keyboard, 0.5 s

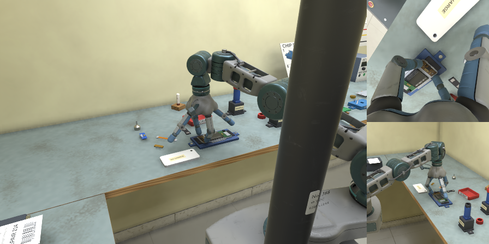R 58 431 815, 4 100 2, -40 -1 92, 41, tips 0 -30 157, 124 0 138, 0 30 158, -124 0 138. Base. Camera 465, -1 42 91, 100 3 0

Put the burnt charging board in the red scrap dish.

> f3 s1 x27 thumb 0 6 0 middle 0 -4 0
